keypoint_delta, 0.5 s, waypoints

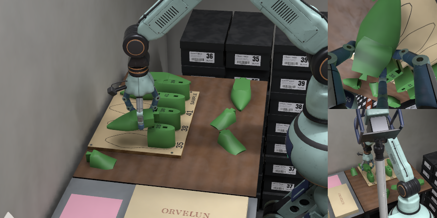R -107 939 1379, 0 100 2, 0 -2 100, 60, tips 0 -59 147, 22 16 146, -23 14 146. Base. Camera 1858, -2 56 83, 100 4 0

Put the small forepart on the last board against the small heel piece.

R488513520477501522525500486t500536494i493479492m509478492 B499500500
